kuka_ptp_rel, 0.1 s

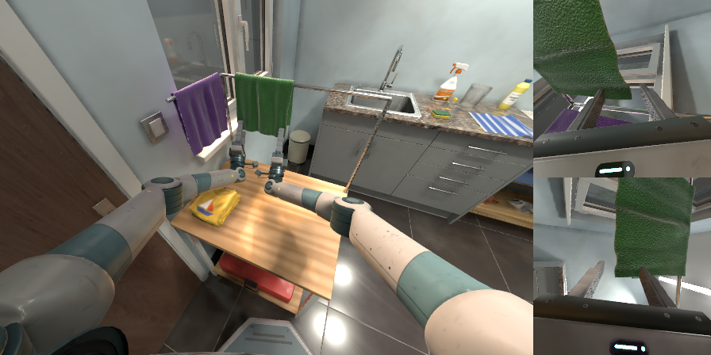R joints 57 1 -89 48 -65 -73 35, 879 -11 1053, 89 -8 46, -45 4 89, 75. L joints 62 17 -94 48 -64 -61 53, 944 190 1047, 92 1 39, 39 1 -92, 75. Torso joints 790. Base. Head 4 45. Camera 139 7 1517, 70 5 -71, 7 -100 0

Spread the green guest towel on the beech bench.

R: PTP_REL {A1 0.22, A2 -0.42, A3 -0.12, A4 -1.33, A5 -0.48, A6 0.17, A7 0.93}
L: PTP_REL {A1 0.09, A2 -0.77, A3 -0.14, A4 -1.81, A5 -0.68, A6 0.01, A7 1.22}
